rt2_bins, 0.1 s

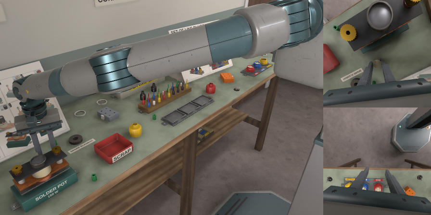R 339 -519 126, 0 0 -100, 12 99 0, 62. L 589 705 35, 0 0 -100, 34 94 0, 32. Base. Camera -180 932 651, 60 -61 -52, -71 -70 0

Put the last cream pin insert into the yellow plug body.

0 128 128 128 128 128 128 131 127 125 138 128 128 128 198 128 128 128
